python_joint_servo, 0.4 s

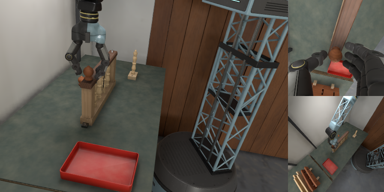R joints 12 66 39 94 -59 42 -116, 737 187 235, 0 1 -100, -99 12 0, 49, tips 0 -37 176, 30 32 178, 0 36 178, -30 32 178. Torso joints 809. Camera 772 954 571, -28 -83 -49, -96 25 13
arm.servo_j([0.204, 1.160, 0.682, 1.641, -1.025, 0.734, -2.025])
arm.gripper.move(0.049)
arm.move_thumb(0.000, -0.037, 0.176)
arm.move_index(0.030, 0.032, 0.178)
arm.move_middle(0.000, 0.036, 0.178)
arm.move_ring(-0.030, 0.032, 0.178)
torso.move(0.809)

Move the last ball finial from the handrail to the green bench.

arm.servo_j([0.094, 1.093, 0.514, 1.636, -0.813, 0.640, -1.467])
arm.gripper.move(0.047)
arm.move_thumb(0.000, -0.036, 0.175)
arm.move_index(0.030, 0.033, 0.178)
arm.move_middle(0.000, 0.034, 0.178)
arm.move_ring(-0.030, 0.033, 0.178)
